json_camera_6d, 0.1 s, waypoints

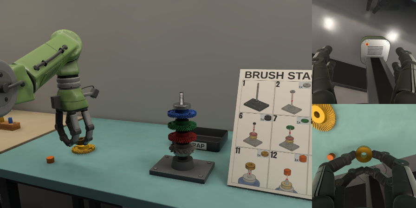R -223 103 809, 4 98 22, 76 11 -64, 26, tips 18 -21 146, 18 21 145, -18 5 141, -18 -5 141. L -657 63 684, 4 97 23, 99 -1 -11, 126, tips 18 74 147, 18 -74 147, -18 -74 147, -18 74 147. Base. Camera 360, -4 -97 -23
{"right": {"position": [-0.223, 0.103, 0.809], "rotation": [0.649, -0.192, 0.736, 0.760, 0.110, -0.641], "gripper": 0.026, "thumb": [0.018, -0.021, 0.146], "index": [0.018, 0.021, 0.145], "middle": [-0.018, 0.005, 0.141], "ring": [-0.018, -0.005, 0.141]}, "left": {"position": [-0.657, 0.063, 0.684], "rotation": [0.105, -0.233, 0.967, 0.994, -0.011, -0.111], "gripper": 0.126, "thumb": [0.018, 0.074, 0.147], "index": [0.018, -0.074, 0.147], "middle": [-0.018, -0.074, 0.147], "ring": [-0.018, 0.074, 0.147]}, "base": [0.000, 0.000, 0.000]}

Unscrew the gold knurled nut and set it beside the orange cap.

{"right": {"position": [-0.254, 0.128, 0.822], "rotation": [0.622, -0.197, 0.758, 0.782, 0.111, -0.613], "gripper": 0.012, "thumb": [0.018, 0.001, 0.137], "index": [0.018, -0.010, 0.131], "middle": [-0.018, -0.007, 0.133], "ring": [-0.018, 0.008, 0.133]}, "left": {"position": [-0.656, 0.064, 0.684], "rotation": [0.105, -0.233, 0.967, 0.994, -0.012, -0.111], "gripper": 0.126, "thumb": [0.018, 0.074, 0.147], "index": [0.018, -0.074, 0.147], "middle": [-0.018, -0.074, 0.147], "ring": [-0.018, 0.074, 0.147]}, "base": [0.000, 0.000, 0.000]}
